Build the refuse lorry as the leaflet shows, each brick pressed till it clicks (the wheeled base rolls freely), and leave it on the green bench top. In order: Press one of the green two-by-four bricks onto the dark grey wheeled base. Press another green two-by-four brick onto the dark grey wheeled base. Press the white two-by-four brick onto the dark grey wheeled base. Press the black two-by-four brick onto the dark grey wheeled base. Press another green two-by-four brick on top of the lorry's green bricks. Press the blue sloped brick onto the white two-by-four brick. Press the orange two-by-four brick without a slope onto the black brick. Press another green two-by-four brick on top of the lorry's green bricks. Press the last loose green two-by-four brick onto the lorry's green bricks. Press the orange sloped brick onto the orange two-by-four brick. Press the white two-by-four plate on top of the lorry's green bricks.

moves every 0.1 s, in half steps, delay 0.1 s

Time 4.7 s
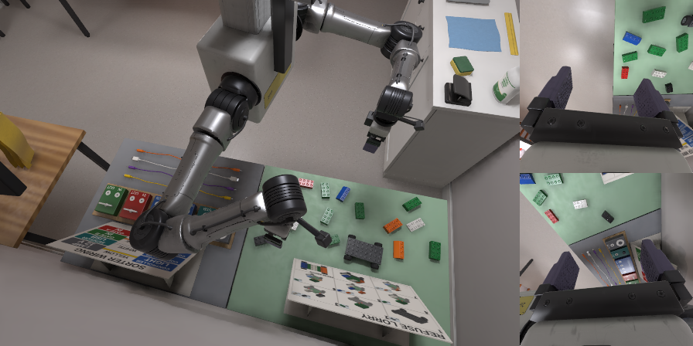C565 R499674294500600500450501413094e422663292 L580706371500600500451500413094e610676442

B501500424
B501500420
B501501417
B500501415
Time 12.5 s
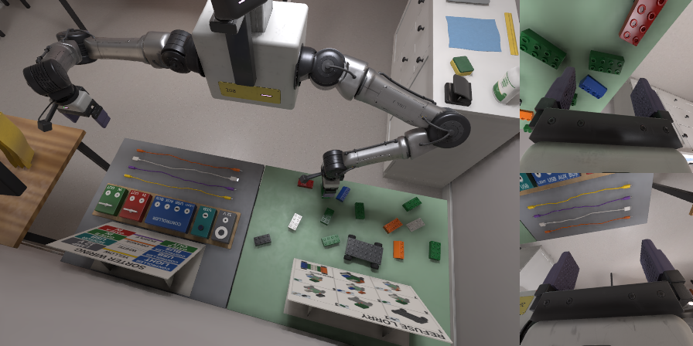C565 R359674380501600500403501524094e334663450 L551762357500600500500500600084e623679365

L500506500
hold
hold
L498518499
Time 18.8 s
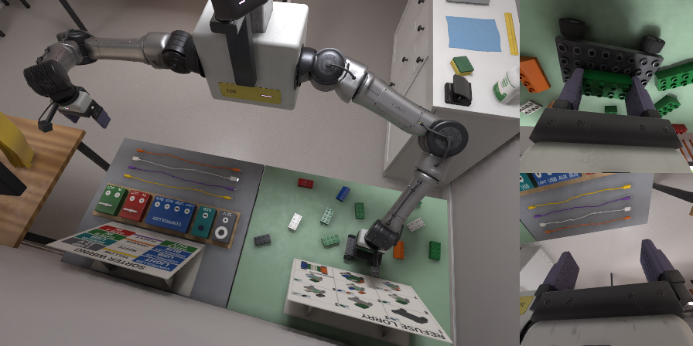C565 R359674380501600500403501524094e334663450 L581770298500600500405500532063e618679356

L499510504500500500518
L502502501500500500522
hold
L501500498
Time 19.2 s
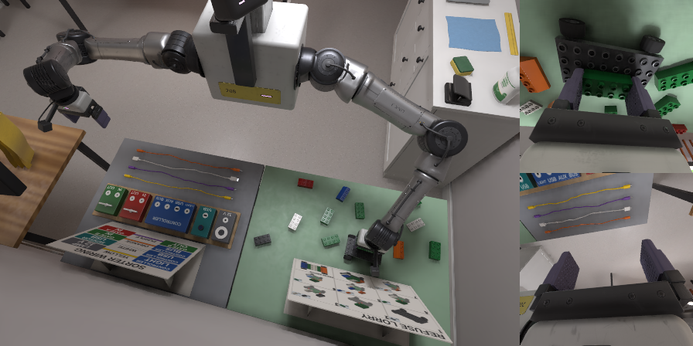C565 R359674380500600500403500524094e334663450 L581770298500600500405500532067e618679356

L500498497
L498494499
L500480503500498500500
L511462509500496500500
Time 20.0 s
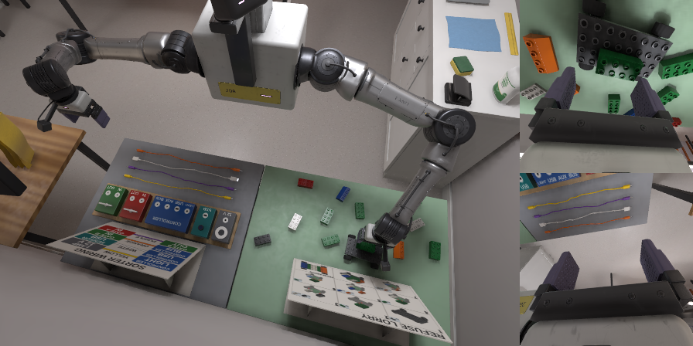C565 R359674380500600500403500524094e334663450 L590762305500600499402500519085e625672368

L594500571502462501500
L594502571502462501500
L594504571500462500500
L594504571500462500500
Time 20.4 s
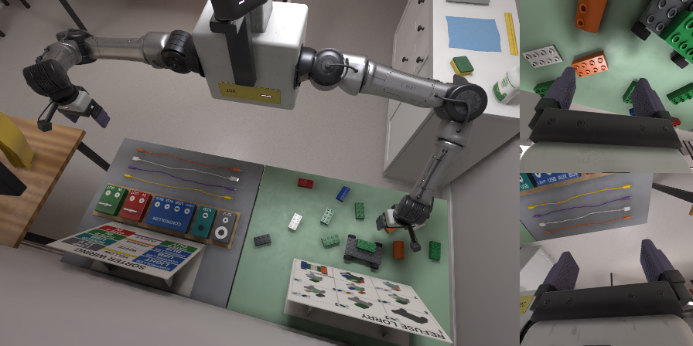C565 R359674380501600500403501524094e334663450 L609762319500600500400500492085e631665382

L594504568500462500500
L591506565500462500500
L579508558500468500500
L564510549501474498500e506490528
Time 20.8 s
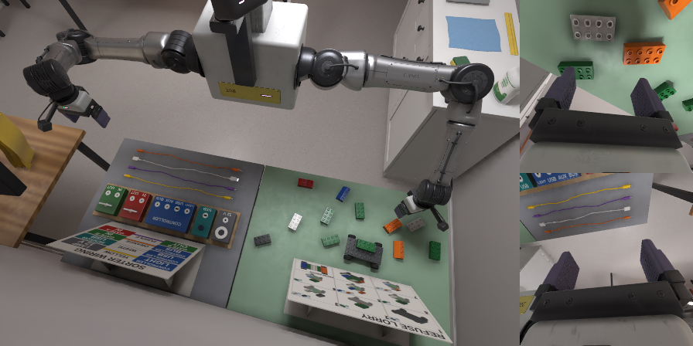C565 R359674380501600500403501524094e334663450 L626763331500600500405499469085e633659389

L540516530501482498500
L520518513500488500500
L506514505
hold
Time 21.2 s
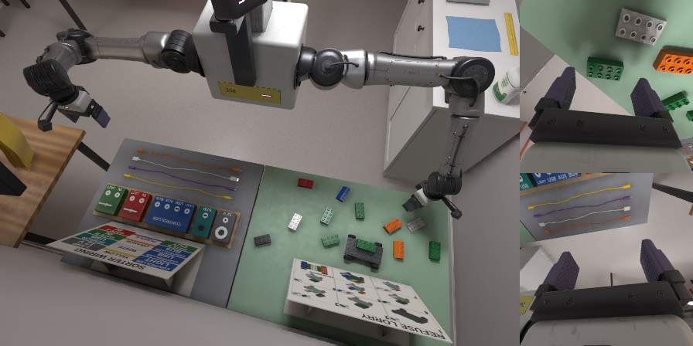C565 R359674380500600500403500524094e334663450 L636766338500600500410500455085e634658393

hold
hold
L497516500
L496532502
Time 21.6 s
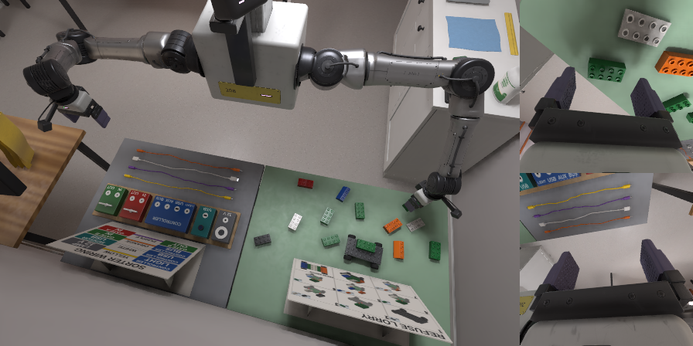C565 R359674380500600500403500524094e334663450 L636767339500600500411500455085e634659392

L496546502500498500500
L499546502500498500466
L500538500
L500526500
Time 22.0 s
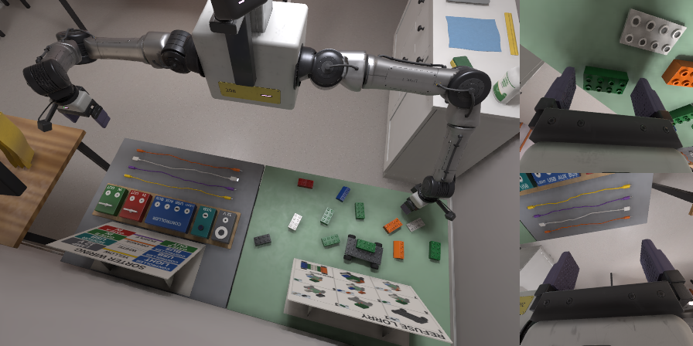C565 R359674380500600500403500524094e334663450 L635776339500600500411500454081e633663386

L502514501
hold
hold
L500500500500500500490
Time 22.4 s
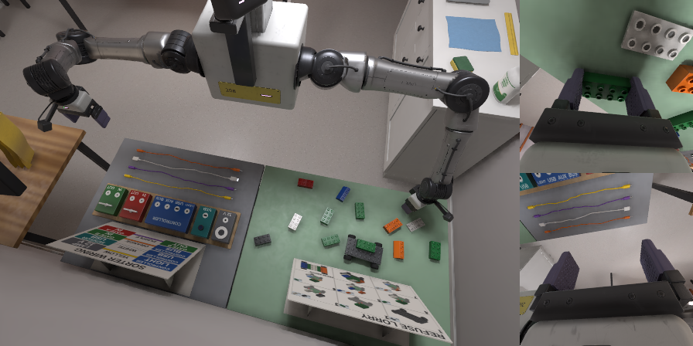C565 R359674380500600500403500524094e334663450 L635778339500600500411500454063e632664385

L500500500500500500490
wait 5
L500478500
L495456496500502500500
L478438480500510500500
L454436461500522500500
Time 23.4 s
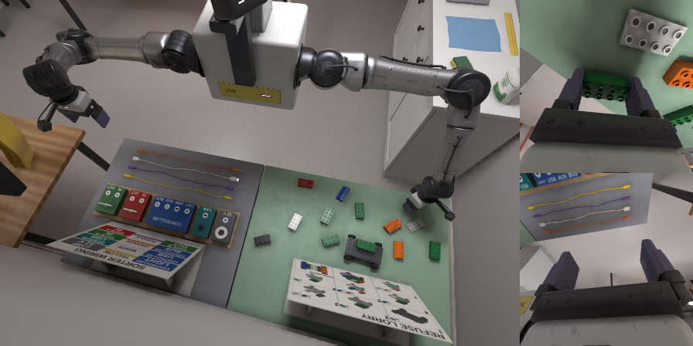C565 R358674380500600500403500524094e334663450 L635774339500600500411500455063e633662388

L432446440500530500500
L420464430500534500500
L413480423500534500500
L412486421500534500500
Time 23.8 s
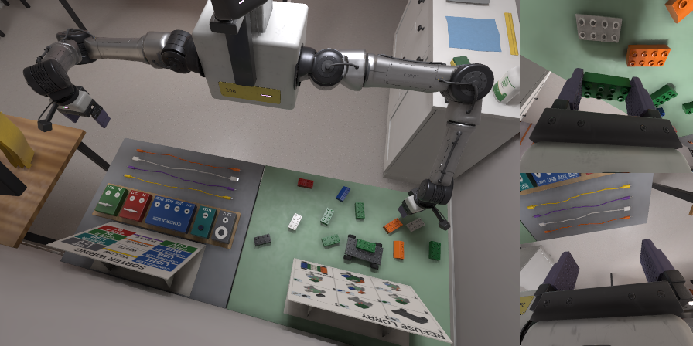C565 R359674380500600500403500524094e334663450 L621762326500600500403500475063e632662385

L412490421500534500500
L412490424500532500500
L411490423500532500500
L412490424500534500500e466530427
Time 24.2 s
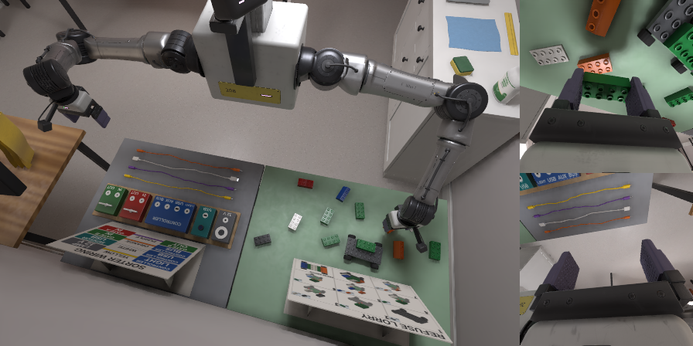C565 R359674380500600500403500524094e334663450 L603760311500600500400500498063e628670372

L413492423500534500500e462526426
L416494425499532502500e458522425
L428500437500528500500e459524436
L440502450500522500500
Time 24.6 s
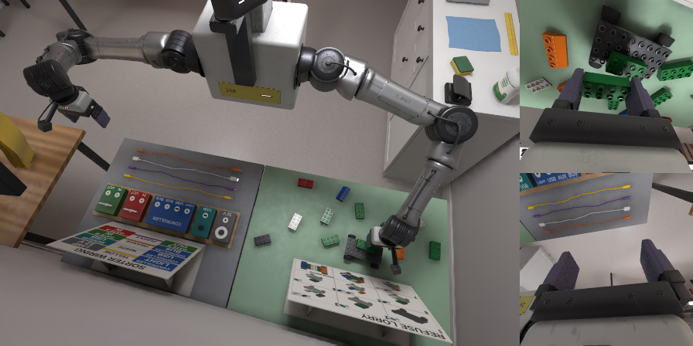C565 R359674380500600500403500524094e334663450 L585759295500600500402500522063e619675357

L461510469500516500500
L480516484
L495516493500504500500
L498512499
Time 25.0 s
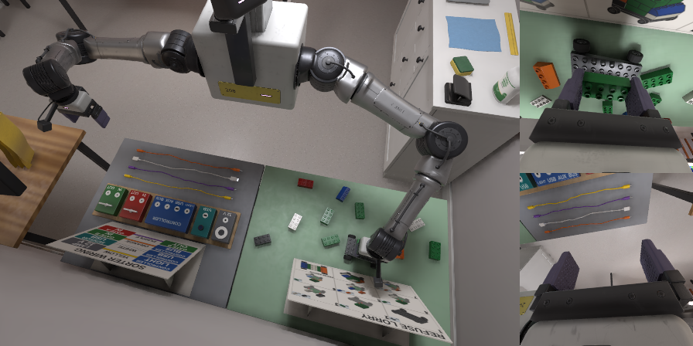C565 R359674380500600500403500524094e334663450 L578761289500600500405500531063e615678352

L500506500
hold
hold
hold
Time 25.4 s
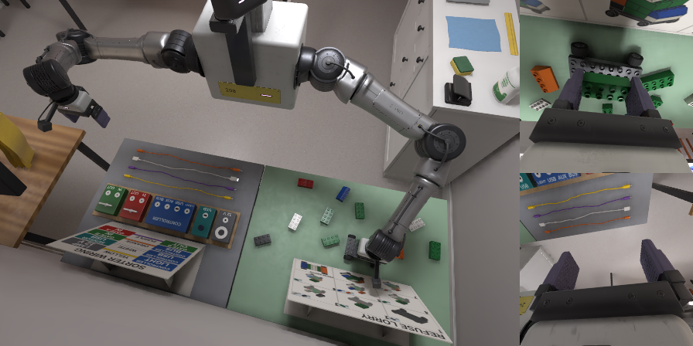C565 R359674380500600500403500524094e334663450 L578762289500600500405500532063e615678352

L500510500
L500520500500502500500
L499526502
L499524502
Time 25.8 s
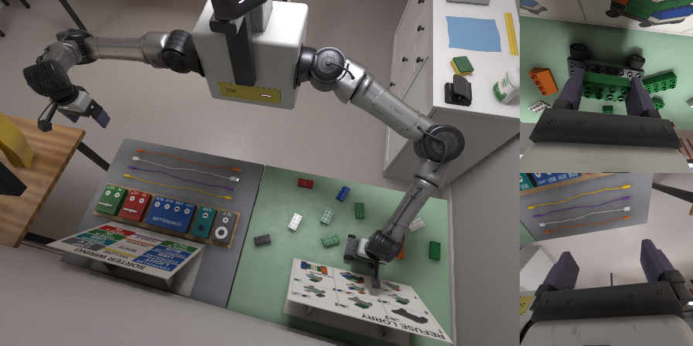C565 R359674380500600500403500524094e334663450 L578765289500600500405500532063e614680351

L499520502
L502516501
L502512501
L500510500
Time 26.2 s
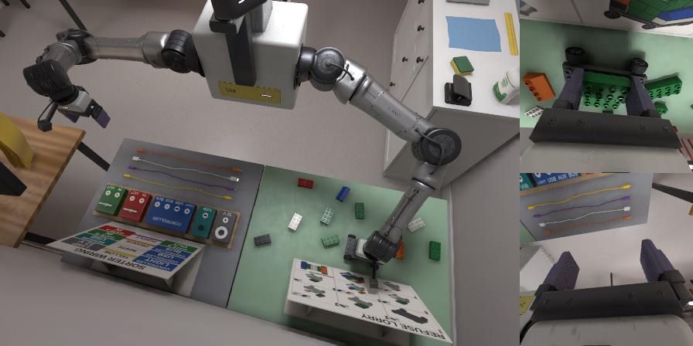C565 R359674380500600500403500524094e334663450 L578769290500600500405500532063e613681351

L499510502
L497514503
L496520505
L497526507
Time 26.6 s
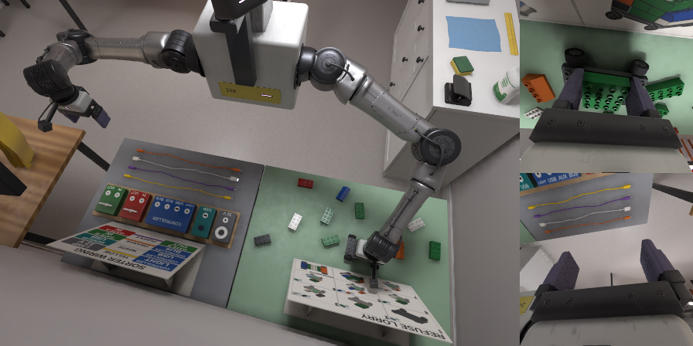C565 R359674380501600500403501524094e334663450 L578769290500600500405500532063e613682351

L495526509
hold
hold
hold
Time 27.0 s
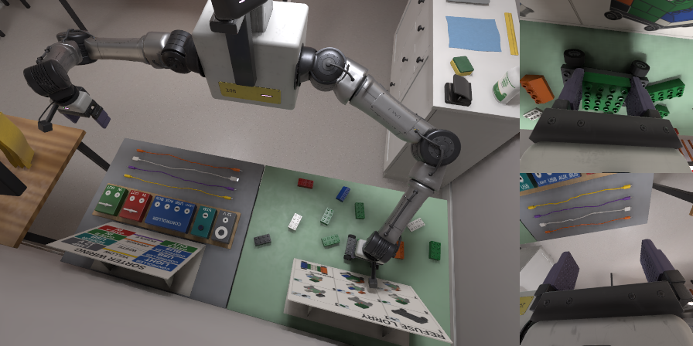C565 R359674380501600500403501524094e334663450 L578770290500600500405500532063e613682351

L499512504500500500518
L499504502500500500522
L500502500
hold
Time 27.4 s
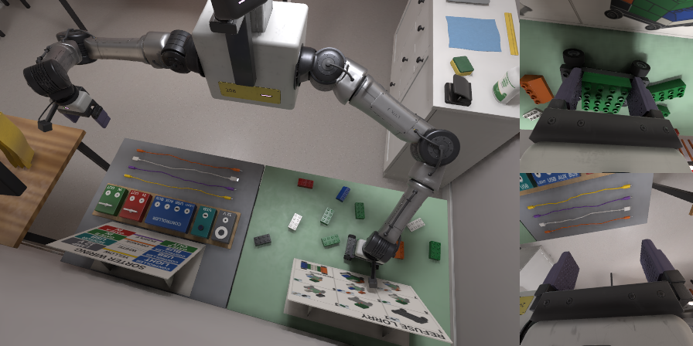C565 R359674381500600500403500524094e334663450 L578771290500600500405500532073e613682351

hold
L500494500
L499480502
L493464505500504500500
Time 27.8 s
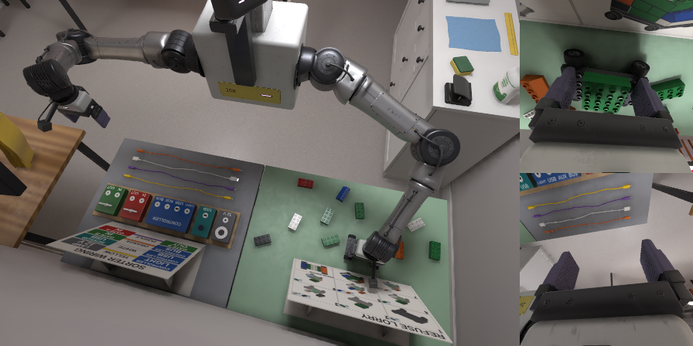C565 R359674380500600500403500524094e334663450 L578769290500600500405500532085e613681351

L472460516500524500500
L446468529500546500500e506482502
L426482541500558500500e498490493
L422492543500562500500
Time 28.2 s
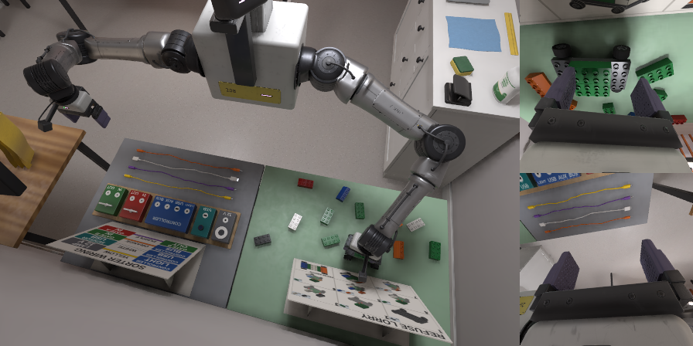C565 R359674380500600500403500524094e334663450 L569762295500600500417500556085e615678351

L422498545502562501500
L422500545502562501500
L422502545500562500500
L424502544500562500500
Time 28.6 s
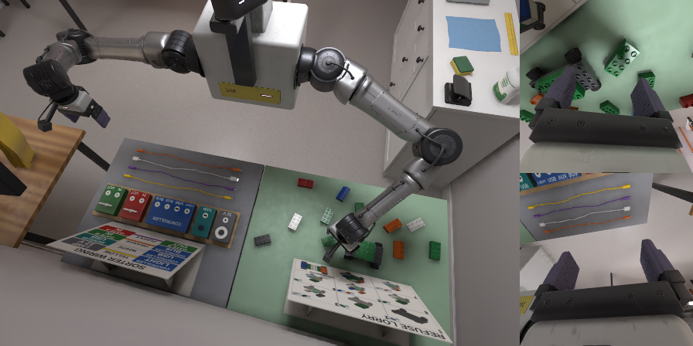C565 R359674380500600500403500524094e334663450 L553762304500600500449500586085e612680349

L422502545500562500500
L422504543500562500500e468512469
L421504544502562501500e464510466
L422502543502562501500e459512465
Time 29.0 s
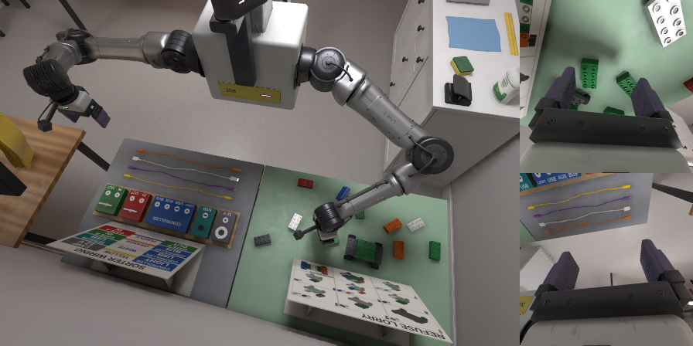C565 R359674380500600500403500524094e334663450 L537762313500600500491500600085e606682343

L424504544500562500500e456516465
L424506544500560500500e452518464
L430508539500554500500e451518466
L442510533500546500500
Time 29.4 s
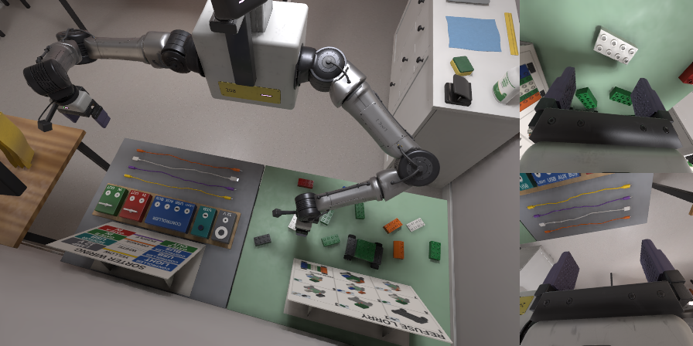C565 R359674380500600500403500524094e334663450 L522764322500600500533500594085e596686335

L464514520500532500500
L483518512502520501500
hold
L500506500500502500500
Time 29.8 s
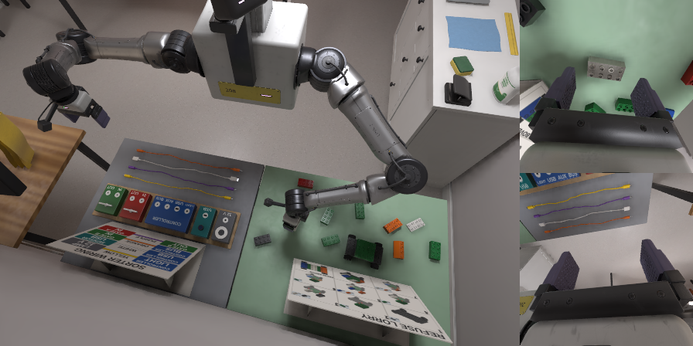C565 R359674380500600500403500524094e334663450 L517767325500600500549500587085e592688333

hold
L500500500
L500502500
L500516500
L501532498
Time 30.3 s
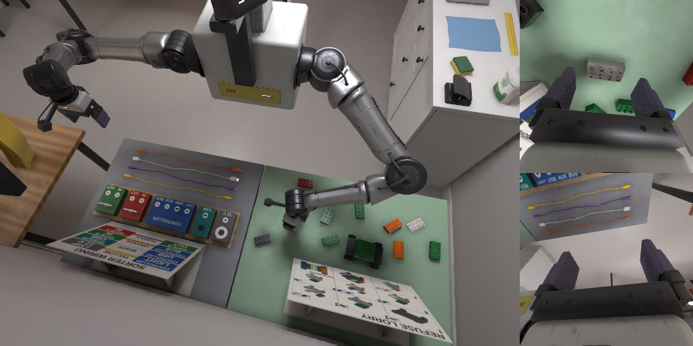C565 R359674380500600500403500524094e334663450 L517767325500600500548500587085e591689333

L500542500
L500546500500500500466
L500538500
L500526500
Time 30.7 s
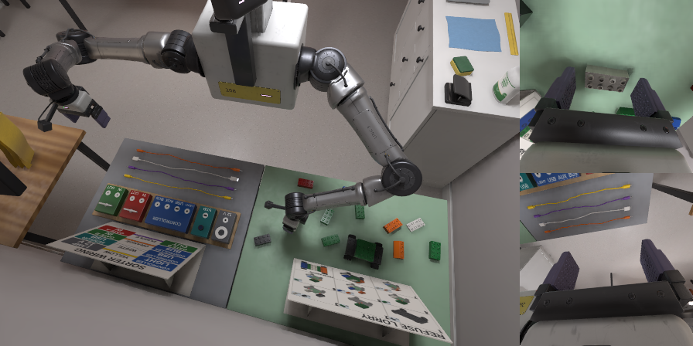C565 R359674380500600500403500524094e334663450 L517774325500600500548500587085e590692333

L500512500
hold
hold
L500500500500500500460
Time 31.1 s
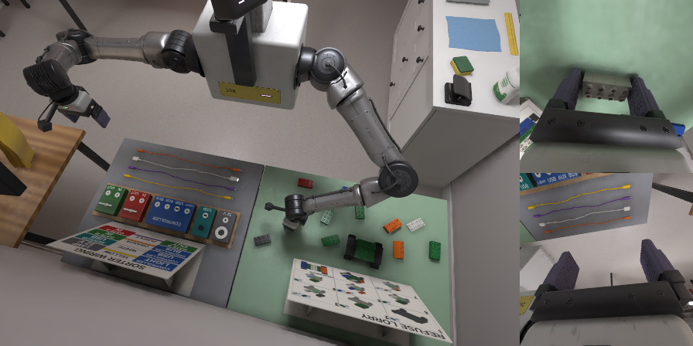C565 R359674380500600500403500524094e334663450 L517778325500600500548500587064e589694334

L500500500500500500490
L500500500500500500490
L500500500500500500490
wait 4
L501482498
L505462497
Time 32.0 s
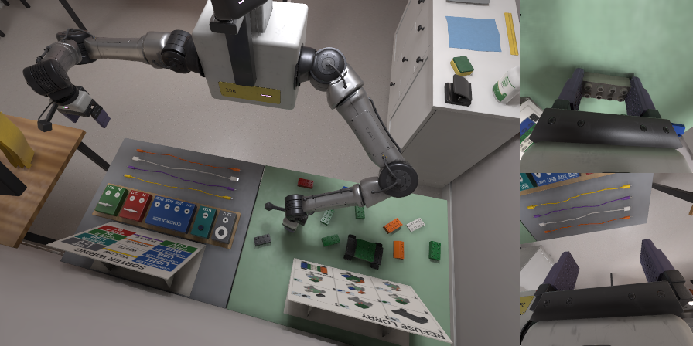C565 R359674380500600500403500524094e334663450 L517778325500600500548500587063e589694334

L526446487500496500500
L548446475500494500500
L573454464500492500500e557450525
L586464456500492500500
